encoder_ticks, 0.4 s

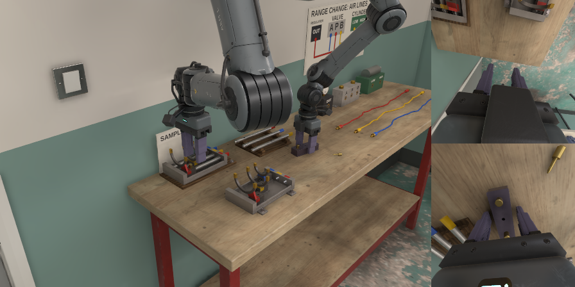R joints -6 46 -42 77 -33 -33 -4, 220 -376 20, 0 0 -100, -98 21 0, 56. L joints -36 13 -16 123 -3 -84 -66, 200 182 205, 0 0 -100, -100 0 0, 42. Torso joints 772. Base. Camera -528 760 692, 67 -60 -44, -68 -73 -3
1975,2569,1565,2919,1676,1674,2005,56,1635,2191,1863,3444,2011,1088,1294,42,772,0,0,2048

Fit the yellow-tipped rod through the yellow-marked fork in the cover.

1954,2609,1587,2995,1641,1653,2050,47,1635,2191,1863,3445,2012,1088,1294,42,772,0,0,2048
